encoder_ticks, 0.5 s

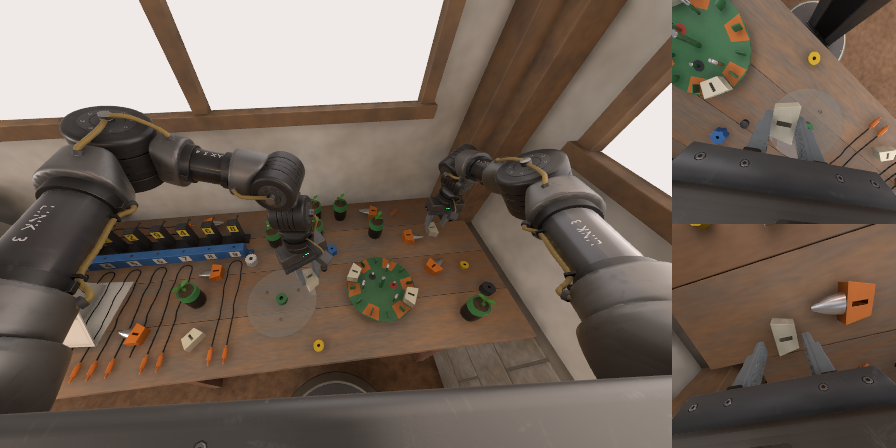R joints 83 22 -129 38 -56 27 -65, 653 -401 880, 0 0 -100, -3 100 0, 50. L joints 94 11 -105 112 -68 7 40, 399 52 993, -17 -9 -98, -50 86 1, 31. Torso joints 834. Base. Head -3 50. Camera 127 -4 1525, 64 -3 -77, -5 -100 0
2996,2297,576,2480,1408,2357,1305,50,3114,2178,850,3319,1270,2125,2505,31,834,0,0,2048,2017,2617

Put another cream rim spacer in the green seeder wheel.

2987,2294,607,2460,1382,2343,1278,50,3055,1962,847,3138,1288,2100,2567,0,834,0,0,2048,2018,2617
